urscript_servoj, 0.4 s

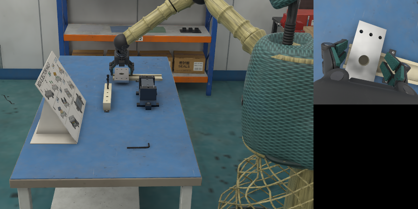R joints 128 34 19 86 -79 -60 -68, 855 -515 36, 11 -45 -89, -97 -23 0, 97. Torso joints 518. Base. Camera 320 1801 922, 13 -90 -42, -99 -16 3
servoj([2.2279, 0.5908, 0.3388, 1.4959, -1.3787, -1.0446, -1.1881])
rq_move(34)
set_torso([0.518])
set_base([0.000, 0.000, 0.0000])

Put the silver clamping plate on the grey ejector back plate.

servoj([2.2271, 0.5902, 0.3394, 1.4923, -1.3745, -1.0460, -1.1931])
rq_move(96)
set_base([0.000, 0.000, -0.0001])
